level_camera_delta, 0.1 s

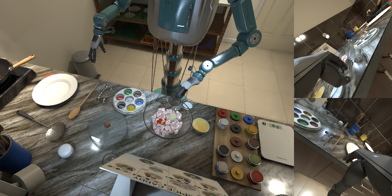R -327 693 927, 0 100 0, -47 0 -88, 96, tips 15 -12 123, 21 106 124, 4 106 125. L 186 755 618, -32 90 -29, 67 43 61, 20, tips 15 -29 124, 24 -64 126, 6 -65 125. Base. Camera 796, -1 78 63, 100 1 0

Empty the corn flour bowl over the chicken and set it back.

R500500500 L525480504500491500502t500501500i500499500m500499500 B500500500
